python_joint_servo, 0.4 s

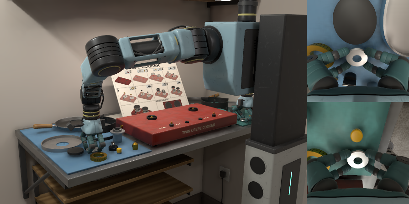R joints 20 92 -60 129 -117 58 45, 285 -346 1, 0 0 -100, -100 -2 0, 25, tips 19 -20 108, 19 21 109, -19 23 108, -19 -23 108. L joints 72 84 -104 104 -101 60 14, 372 429 1, 0 0 -100, 99 -17 0, 27, tips 19 20 108, 19 -24 109, -19 -24 109, -19 20 109. Torso joints 714. Base. Camera -664 938 464, 77 -59 -23, -60 -80 1
right.servo_j([0.349, 1.599, -1.056, 2.259, -2.049, 1.021, 0.783])
right.gripper.move(0.025)
right.move_thumb(0.019, -0.020, 0.108)
right.move_index(0.019, 0.021, 0.109)
right.move_middle(-0.019, 0.023, 0.108)
right.move_ring(-0.019, -0.023, 0.108)
left.servo_j([1.250, 1.473, -1.806, 1.824, -1.763, 1.041, 0.237])
left.gripper.move(0.027)
left.move_thumb(0.019, 0.020, 0.108)
left.move_index(0.019, -0.024, 0.109)
left.move_middle(-0.019, -0.024, 0.109)
left.move_ring(-0.019, 0.020, 0.109)
torso.move(0.714)
base.move(0.000, 0.000, 0.000)

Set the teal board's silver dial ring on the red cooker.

right.servo_j([0.365, 1.634, -1.038, 2.292, -2.011, 1.035, 0.778])
right.gripper.move(0.008)
right.move_thumb(0.019, -0.017, 0.107)
right.move_index(0.019, 0.016, 0.106)
right.move_middle(-0.019, 0.020, 0.107)
right.move_ring(-0.019, -0.020, 0.107)
left.servo_j([1.280, 1.513, -1.775, 1.885, -1.758, 1.105, 0.249])
left.gripper.move(0.011)
left.move_thumb(0.019, 0.017, 0.107)
left.move_index(0.019, -0.020, 0.107)
left.move_middle(-0.019, -0.019, 0.107)
left.move_ring(-0.019, 0.016, 0.106)
